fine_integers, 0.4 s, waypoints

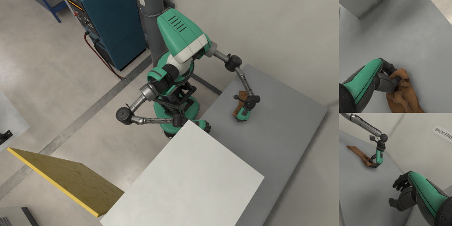R 448 -233 966, 30 22 -93, 75 55 37, 32, tips 15 23 124, 21 70 125, 4 70 125, -13 71 122, -27 72 109. L 581 68 820, -9 34 -93, -23 91 36, 0, tips 18 -46 121, 23 -61 126, 3 -60 125, -13 -54 122, -28 -56 109. Base. Camera 539 -602 1993, -30 28 -91, 76 65 -5
44809,-23289,96642,13203,26086,5014,3150,1461,2348,12419,2088,7021,12507,402,6975,12514,-1261,7063,12163,-2750,7235,10915,58092,6814,81951,3839,-30178,-5540,0,1844,-4607,12087,2272,-6115,12592,328,-5963,12517,-1297,-5423,12195,-2785,-5595,10902,0,0,0

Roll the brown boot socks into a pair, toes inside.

44878,-23253,96630,13207,26091,5010,3187,1479,2336,12424,2086,7026,12505,406,7027,12510,-1258,7118,12159,-2754,7301,10915,58060,7302,82887,4541,-30785,-2769,0,2157,-7795,10075,1973,-3422,11394,440,-4701,11910,-1295,-5359,12191,-2782,-5546,10902,3,0,3
